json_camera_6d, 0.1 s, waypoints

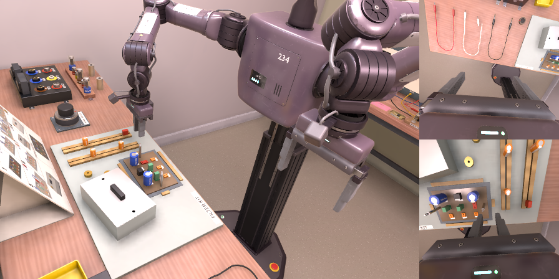R -250 -32 1102, -14 80 59, -58 -55 61, 28. L 179 76 552, -14 79 59, -65 -52 55, 110. Base. Camera 789, 14 -80 -59
{"right": {"position": [-0.250, -0.032, 1.102], "rotation": [-0.805, 0.251, -0.537, -0.575, -0.549, 0.606], "gripper": 0.028}, "left": {"position": [0.179, 0.076, 0.552], "rotation": [-0.743, 0.309, -0.594, -0.654, -0.523, 0.546], "gripper": 0.110}, "base": [0.000, 0.000, 0.000]}

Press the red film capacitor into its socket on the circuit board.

{"right": {"position": [-0.294, -0.069, 1.154], "rotation": [-0.812, 0.246, -0.530, -0.566, -0.556, 0.609], "gripper": 0.028}, "left": {"position": [0.179, 0.076, 0.552], "rotation": [-0.743, 0.308, -0.594, -0.654, -0.523, 0.546], "gripper": 0.110}, "base": [0.000, 0.000, 0.000]}
